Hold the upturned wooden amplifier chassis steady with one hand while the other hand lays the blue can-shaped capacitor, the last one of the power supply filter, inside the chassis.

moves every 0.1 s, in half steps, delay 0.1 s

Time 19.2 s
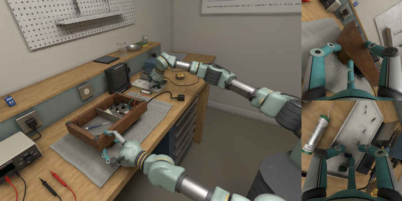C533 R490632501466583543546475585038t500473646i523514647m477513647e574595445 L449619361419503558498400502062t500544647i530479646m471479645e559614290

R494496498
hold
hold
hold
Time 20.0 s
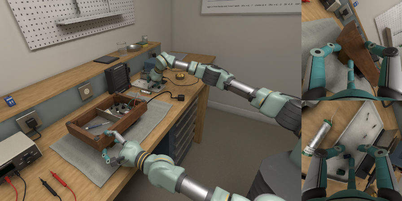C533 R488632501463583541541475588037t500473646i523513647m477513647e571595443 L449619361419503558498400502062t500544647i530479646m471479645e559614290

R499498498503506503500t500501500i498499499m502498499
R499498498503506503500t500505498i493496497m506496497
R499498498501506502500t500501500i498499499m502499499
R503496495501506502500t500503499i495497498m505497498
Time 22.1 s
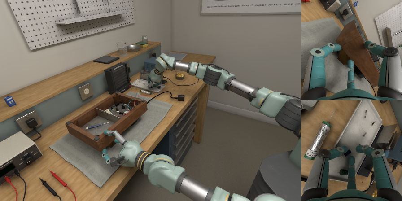C533 R488632500465582545548475584026t500479647i518510647m482510647e573596444 L449619361419503558498400502062t500544647i530479646m471479645e559614290

hold
Rt500505500i495498500m504498500
R503498497
Rt500505500i495498500m504498500
Rt500505500i495497500m505497500
R503498497t500505500
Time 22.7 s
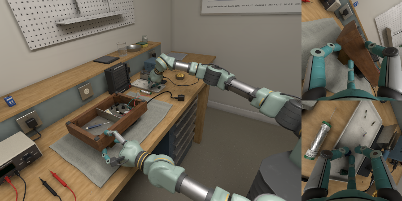C533 R488632500465582545548474584017t500484647i514508647m485509647e573596444 L449619361419503558498400502062t500544647i530479646m471479645e559614290

Rt500502499i497498499m502499499
Rt500504497i494496496m506496496
Rt500504498
Rt500503499i497498498m504497498
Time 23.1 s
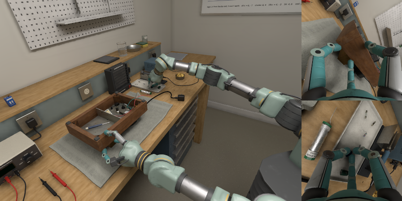C533 R488633500465582545548474584009t500488646i510506646m489507646e573596444 L449619361419503558498400502062t500544647i530479646m471479645e559614290

Rm502498500
R505494497m502497499
R505482495i499500500
R506468493t500503499m502496498
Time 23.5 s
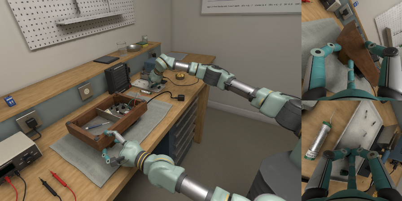C533 R488633500465582545548475584004t500489646i507504644m490507646e573596444 L449619361419503558498400502062t500544647i530479646m471479645e559614290

R504450485i499499500
R500438475499498502500t500502499i498499499m504498498
R493432457497496503500t500503499i497498499m505499498
R488438451497494503500t500498501i503501502m498502502
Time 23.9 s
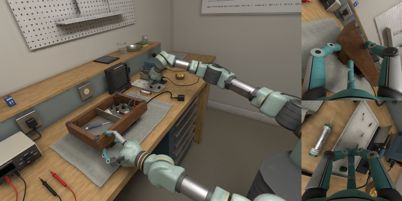C533 R488627499465582545548475584001t500491645i506504644m492503644e573593444 L449619361419503558498400502062t500544647i530479646m471479645e559614290

R492458461t500501500i499499500m502500500
Rt500498501i504502502m498502502
hold
Rt500498501
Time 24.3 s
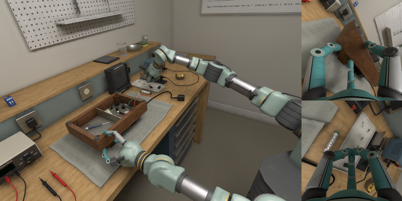C533 R486620493462582543546476585002t500490645i507504645m492504645e573590443 L449619361419503558498400502062t500544647i530479646m471479645e559614290

Rt500497501i503502501m497502501
R506504508500504500500t500491501i507504501m493504501
R509514521499508498500t500492500m493504500
R512526534497512497500i505503500
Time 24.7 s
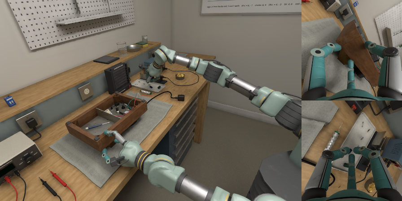C533 R486620493463582544547476585015t500484647i513507647m487508647e573590443 L449619361419503558498400502062t500544647i530479646m471479645e559614290

R512532539497514495500
R513532530497514495500
R509530519497514497500
R508522508
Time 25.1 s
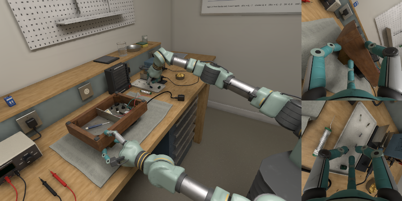C533 R488626499468584544552477582023t500480646i517509647m483510646e568591440 L449619361419503558498400503062t500544647i530479646m471479645e559614290

hold
R505504497
hold
hold
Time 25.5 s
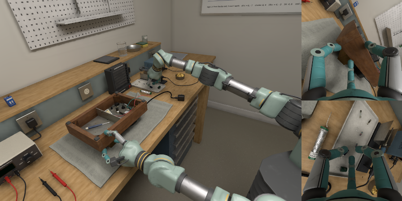C533 R488628500470584545555477580023t500480646i517509647m483510646e566592438 L449619361419503558498400502062t500544647i530479646m471479645e559614290

hold
hold
hold
R508496494
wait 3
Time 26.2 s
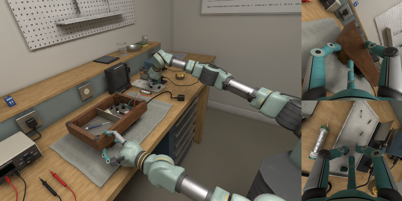C533 R488628500470584545555477580023t500480646i517509647m483510646e566592438 L449619361419503558498400502062t500544647i530479646m471479645e559614290

hold
R505504495500486500500
R505512495500476500500
R505518495500474500500 Li496509498m503508499
R505520495
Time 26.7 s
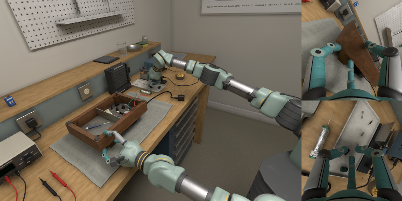C533 R488629500468584543551477583023t500480646i517509647m483510646e568593440 L449619361419503558498400502062t500544647i530479646m471479645e559614290

R505516495
R503512495
hold
hold
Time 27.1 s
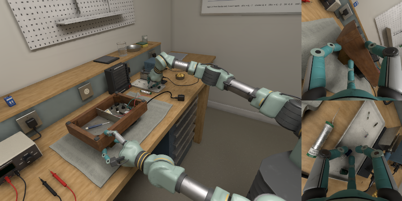C533 R488632499465584541545477587023t500480646i517509647m483510646e571595443 L449619361419503558498400502061t500544647i530479646m471480645e559614290

R505498497
hold
hold
Rm499500501
hold
R504498499
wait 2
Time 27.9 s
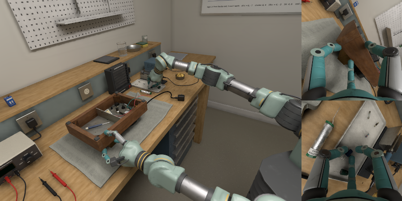C533 R488633499465584540545477587022t500480646i517509647m484509646e571595443 L449619361419503558498400503061t500544647i530479646m471480645e559614290

hold
Rt500504500i496498500m502498501
R502500499m503498500
Rt500504500i496498500m504497500
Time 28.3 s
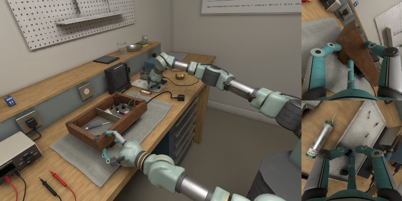C533 R488633500465584540545477587021t500481646i516509647m485509646e571595442 L449619361419503558498400503061t500544647i530479646m471480645e559614290

R501502498i498499500m501499500
R503500497t500502499i496497498m504497498
Rt500505498i492495496m507495496
Rt500507497i490494494m510493494
